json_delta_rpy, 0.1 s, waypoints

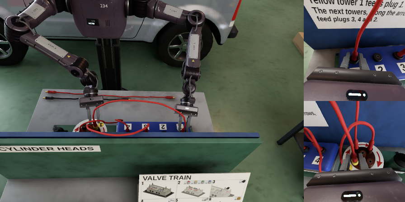R 623 9 155, 80 15 -58, 18 -98 0, 26. L 660 440 144, 80 -14 -58, -17 -99 0, 26. Base. Camera 1160 192 1001, -62 9 -78, 4 100 8

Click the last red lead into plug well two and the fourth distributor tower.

{"right": {"position": {"x": -11.0, "y": -3.2, "z": 5.1}, "rotation": {"roll": -0.3, "pitch": 0.2, "yaw": 0.0}}, "left": {"position": {"x": -11.4, "y": 1.0, "z": 5.5}, "rotation": {"roll": 0.2, "pitch": 0.4, "yaw": 0.2}}, "base": {"forward": 0.5, "left": 0.4, "turn_left": 0.0}}
